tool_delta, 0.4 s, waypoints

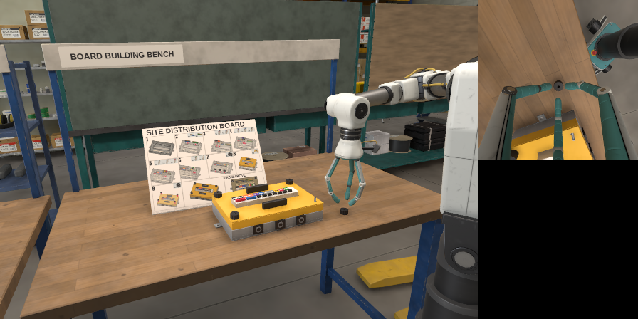R 326 447 942, 0 100 0, -53 0 -85, 32, tips 0 -23 199, 20 11 199, -19 11 200. Base. Camera 497, -1 30 95, 100 3 0

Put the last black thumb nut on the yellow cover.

R500501537500501500501t500500500i500500500m500500500 B500500500
